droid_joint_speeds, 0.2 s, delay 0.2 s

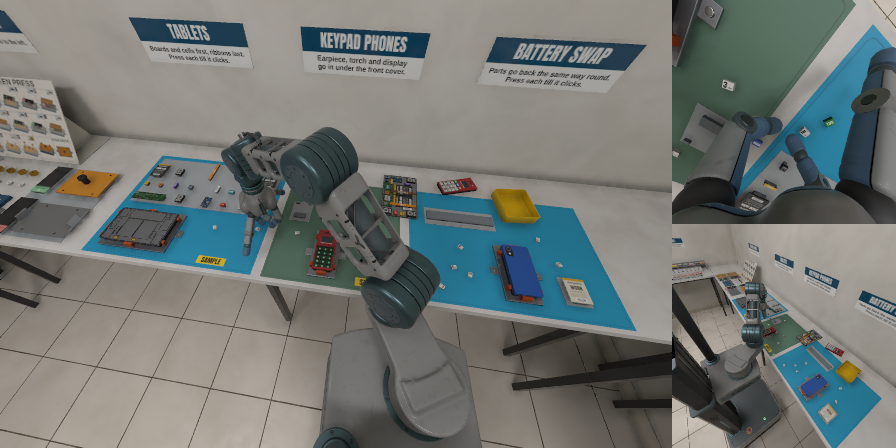R joints -25 -30 39 83 0 58 -24, 471 444 41, 0 0 -100, 20 98 0, 13, tips 0 -16 158, 124 0 138, 0 16 158, -124 0 138. Torso joints 581. Base. Camera 13 171 693, 59 6 -81, 11 -99 0

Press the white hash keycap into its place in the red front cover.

[-0.14, 0.13, 0.17, -0.32, -0.03, 0.13, 0.23, 0.91, 0.000, 0.000, 0.000, 0.000, 0.000, 0.000, 0.000, 0.000, 0.000, 0.000, 0.000, 0.000, 0.000, 0.000, 0.000, 0.00]
